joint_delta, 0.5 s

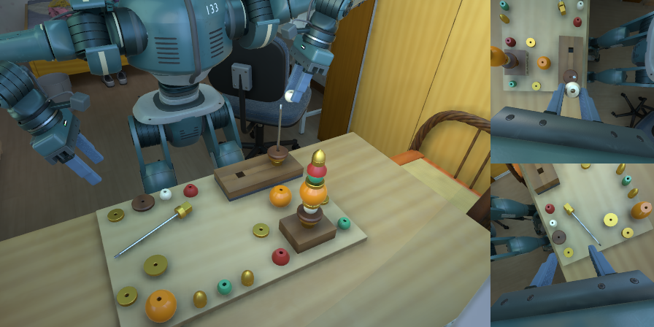R joints 122 90 -117 125 -70 76 -45, 343 -293 972, 8 41 -91, 98 -19 0, 60. L joints 125 61 -110 125 -58 74 -42, 342 171 1033, -6 -34 -94, -98 18 0, 28. Torso joints 360. Base. Camera 958 -255 1404, -71 34 -62, 44 90 0

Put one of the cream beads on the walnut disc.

L484465505517486464541489
